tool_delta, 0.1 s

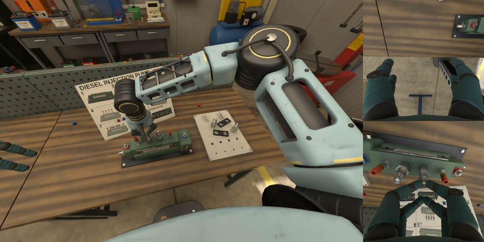R -153 418 288, -9 97 22, -93 0 -36, 5, tips 19 -10 130, 19 11 130, -19 5 129, -19 -5 129. L -444 290 94, 0 100 0, 98 0 22, 112, tips 19 66 131, 19 -66 131, -19 -66 131, -19 66 131. Base. Head -13 52. Camera 596, 0 78 62, 100 0 0

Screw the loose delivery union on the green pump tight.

R503490500518499572495t500518491i501470482m500475484r500525483 L500500500500500500500
